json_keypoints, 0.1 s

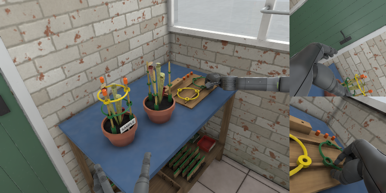R 666 -499 32, 42 -22 -88, 70 -53 47, 5, tips 16 32 124, 15 61 126, 7 43 74, -10 40 66, -21 39 59. L 448 305 304, 81 -57 8, -58 -81 10, 96, tips 15 12 123, 21 -106 124, 4 -106 125, -13 -107 122, -28 -104 102. Base. Camera 192 446 679, 61 -55 -56, -71 -70 -9
{"right": {"points": [615.3, -472.7, 137.9, 657.4, -492.8, 26.6, 674.9, -506.1, 38.4], "thumb": [15.5, 32.4, 124.4], "index": [15.4, 61.3, 125.6], "middle": [6.6, 43.3, 74.2], "ring": [-9.7, 40.4, 65.6], "little": [-21.2, 39.3, 59.3]}, "left": {"points": [350.0, 373.9, 294.8, 414.1, 258.0, 310.1, 481.4, 351.8, 298.7], "thumb": [15.0, 12.0, 123.1], "index": [21.1, -105.6, 124.2], "middle": [4.0, -106.2, 125.3], "ring": [-12.6, -106.9, 121.5], "little": [-28.2, -104.4, 102.2]}, "base": [0.0, 0.0, 0.000]}

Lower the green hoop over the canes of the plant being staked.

{"right": {"points": [615.7, -473.3, 136.5, 658.1, -493.7, 25.5, 675.1, -506.6, 36.9], "thumb": [15.6, 32.3, 124.4], "index": [15.1, 61.1, 125.5], "middle": [6.6, 43.3, 74.3], "ring": [-9.7, 40.5, 65.1], "little": [-21.0, 39.2, 59.3]}, "left": {"points": [350.0, 373.7, 294.8, 414.1, 257.9, 310.2, 481.4, 351.7, 298.7]}, "base": [0.2, 0.0, 0.000]}
